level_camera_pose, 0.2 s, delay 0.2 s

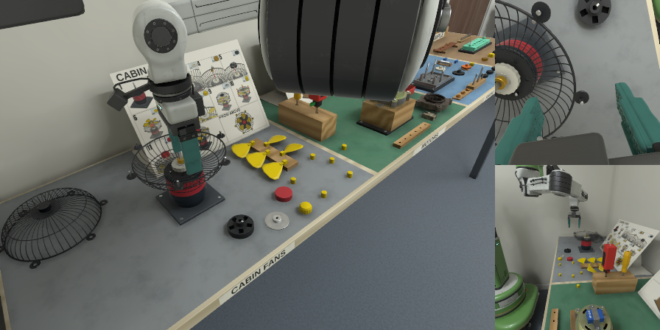R -138 327 490, 0 100 0, 46 0 -89, 74. Base. Camera 531, -4 59 81, 100 7 0
R465582372500600500546500411074 B500500500

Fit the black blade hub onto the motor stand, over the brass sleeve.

R461592361500600500597500477074
